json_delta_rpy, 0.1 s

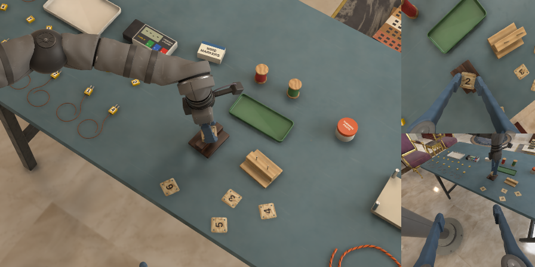R 365 -210 267, 25 70 -67, 96 -29 6, 124. L 732 126 57, 16 -6 -99, -31 -95 0, 34. Camera 366 -640 1575, 20 44 -88, 92 -39 1

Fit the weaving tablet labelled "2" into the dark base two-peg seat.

{"left": {"position": {"x": -0.1, "y": -0.1, "z": -2.7}, "grip": 0.23}}
